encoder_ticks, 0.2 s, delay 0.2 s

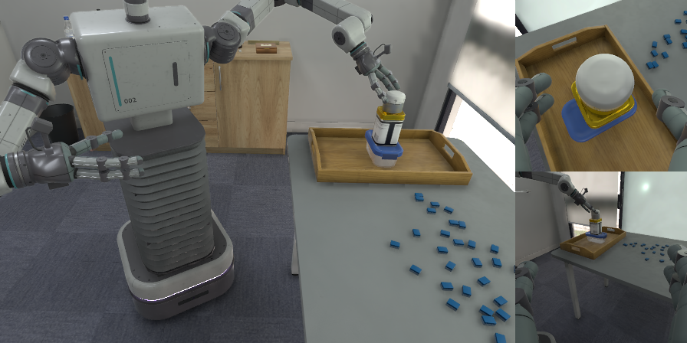R joints 46 38 -7 107 125 -80 41, 576 -147 1068, -7 99 -7, 100 8 2, 126, tips 0 -75 146, 12 74 147, -12 74 147. L joints 62 130 -62 112 -89 34 -61, 450 683 996, 61 37 -70, 51 -86 0, 102, tips 0 62 146, 12 -57 147, -12 -57 147. Torso joints 167. Camera 1168 -178 1383, -73 39 -56, 47 89 1
2571,2475,1972,3263,3472,1132,2511,126,0,-75,146,12,74,147,-12,74,147,2754,3528,1348,3318,1031,2432,1357,102,0,62,146,12,-57,147,-12,-57,147,167

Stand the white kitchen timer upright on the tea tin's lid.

2572,2475,1972,3263,3472,1132,2512,126,0,-75,146,12,74,147,-12,74,147,2892,3641,1342,3416,1097,2532,1289,126,0,76,145,12,-74,146,-12,-74,146,166
